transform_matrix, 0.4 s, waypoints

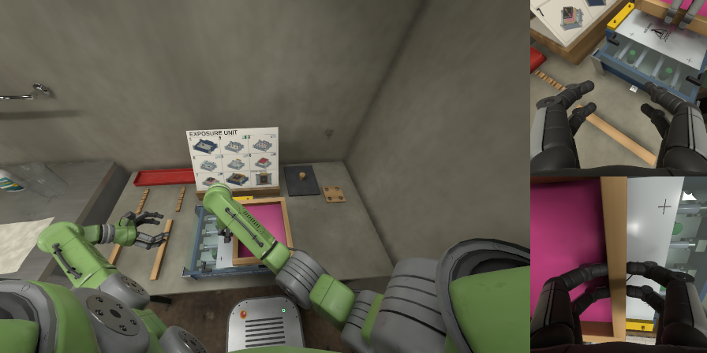R 399 88 133, 0 -9 -100, 0 100 -9, 15, tips 18 -16 130, 18 16 130, -18 16 130, -18 -16 130. L 416 377 170, 35 -61 -71, -86 -50 0, 70, tips 19 43 147, 18 -43 146, -18 -43 146, -18 43 146. Base. Camera 109 -4 833, 63 -5 -78, -8 -100 0
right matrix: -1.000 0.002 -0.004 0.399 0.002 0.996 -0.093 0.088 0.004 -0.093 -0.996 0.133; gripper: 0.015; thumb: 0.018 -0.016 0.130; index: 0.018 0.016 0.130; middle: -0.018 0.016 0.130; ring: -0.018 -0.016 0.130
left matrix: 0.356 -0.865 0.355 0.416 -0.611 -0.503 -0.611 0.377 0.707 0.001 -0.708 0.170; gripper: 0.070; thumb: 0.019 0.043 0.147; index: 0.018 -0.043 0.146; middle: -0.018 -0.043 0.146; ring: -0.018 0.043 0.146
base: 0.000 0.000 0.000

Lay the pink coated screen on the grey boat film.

right matrix: -1.000 0.002 -0.001 0.406 0.002 0.996 -0.092 0.181 0.001 -0.092 -0.996 0.125; gripper: 0.001; thumb: 0.018 0.007 0.112; index: 0.018 -0.019 0.099; middle: -0.018 -0.019 0.098; ring: -0.018 0.019 0.102
left matrix: 0.356 -0.865 0.355 0.416 -0.611 -0.502 -0.612 0.377 0.708 0.001 -0.707 0.170; index: 0.018 -0.042 0.146; middle: -0.018 -0.042 0.146; ring: -0.018 0.044 0.146
